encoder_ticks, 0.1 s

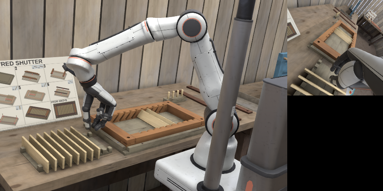R joints -44 20 101 -48 95 113, 462 284 99, 1 18 -98, -1 -98 -18, 13, tips 21 49 177, 33 84 179, 9 83 178, -14 57 94, -30 55 85. Torso joints 465. Base. Camera -679 1062 725, 70 -63 -33, -64 -76 11
1547,2271,3196,1506,3131,3334,13,21,49,177,33,84,179,9,83,178,-14,57,94,-30,55,85,465,0,0,2048

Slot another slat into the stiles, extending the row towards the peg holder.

1524,2309,3158,1508,3142,3350,13,21,50,177,33,84,179,9,83,178,-14,57,93,-30,56,84,465,0,0,2048
